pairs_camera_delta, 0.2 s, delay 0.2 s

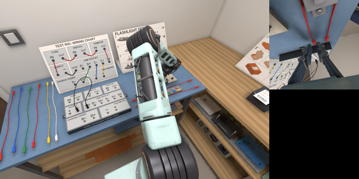R 28 35 827, -68 67 29, 41 68 -61, 18. Base. Camera 683, 0 -66 -75

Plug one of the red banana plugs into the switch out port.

position x=-17 y=+19 z=+10 rotation rx=+0.1 ry=+0.5 rz=-0.2 | base forward=+0 left=+0 turn_left=+0.0
